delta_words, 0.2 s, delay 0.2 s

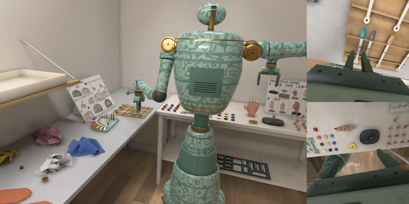R 831 362 1508, 0 100 0, 97 0 -23, 110. L -100 605 1565, -1 100 1, 29 0 96, 21. Base. Camera 654, 1 32 95, 100 -2 0

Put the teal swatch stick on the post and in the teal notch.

R right 0 L down 3 away 1 tipaway 0
